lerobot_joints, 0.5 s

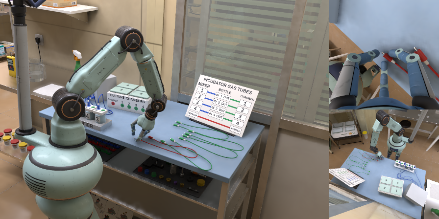R joints 34 37 119 37 44 21, 337 -120 25, -3 47 -88, 4 -88 -47, 26, tips 0 -21 147, 18 11 147, -18 11 147. Torso joints 313. Base. Camera -963 -969 897, 80 43 -42, 49 -87 5
{"j1.pos": 33.7, "j2.pos": 37.1, "j3.pos": 119.3, "j4.pos": 37.1, "j5.pos": 44.1, "j6.pos": 21.0, "grip.pos": 18, "thumb_x.pos": 0.0, "thumb_y.pos": -21.0, "thumb_z.pos": 146.5, "index_x.pos": 18.2, "index_y.pos": 10.7, "index_z.pos": 146.7, "middle_x.pos": -18.4, "middle_y.pos": 10.6, "middle_z.pos": 146.8, "t1.pos": 313.5, "forward.pos": 0.0, "left.pos": 0.0, "turn_left.pos": 0.0}

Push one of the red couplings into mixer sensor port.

{"j1.pos": 33.9, "j2.pos": 34.0, "j3.pos": 119.8, "j4.pos": 35.4, "j5.pos": 46.3, "j6.pos": 23.1, "grip.pos": 19, "thumb_x.pos": 0.0, "thumb_y.pos": -21.1, "thumb_z.pos": 146.5, "index_x.pos": 19.1, "index_y.pos": 10.5, "index_z.pos": 147.0, "middle_x.pos": -18.4, "middle_y.pos": 10.7, "middle_z.pos": 146.7, "t1.pos": 313.5, "forward.pos": 0.0, "left.pos": 0.0, "turn_left.pos": 0.0}
